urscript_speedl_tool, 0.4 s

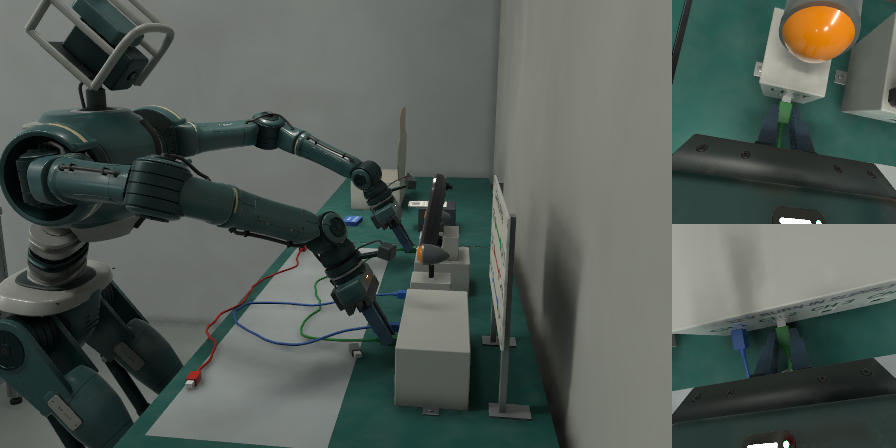R 83 473 1122, 51 86 -9, -16 -1 -99, 16. L 179 474 1694, 51 86 -9, -17 0 -99, 16. Base. Camera 519, 0 24 97, 100 1 0

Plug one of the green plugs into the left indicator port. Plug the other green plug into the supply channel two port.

speedl(in_tool([0.020, 0.000, 0.012, 0.00, 0.00, 0.00]), a=5) # right
rq_move(255) # right
speedl(in_tool([0.019, 0.000, 0.013, 0.00, 0.00, 0.00]), a=5) # left
rq_move(255) # left
set_base([-0.001, 0.000, 0.001])
